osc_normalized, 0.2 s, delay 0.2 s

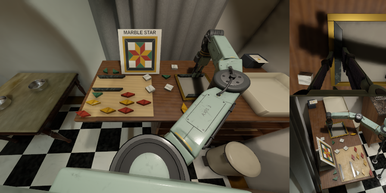R 840 -306 842, 0 0 -100, -99 -14 0, 23. Base. Camera 231 7 1302, 61 6 -79, 10 -100 0

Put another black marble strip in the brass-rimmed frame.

[0.001, 0.007, 0.037, 0.000, 0.000, 0.000, 0.48, 0.000, 0.000, 0.000]
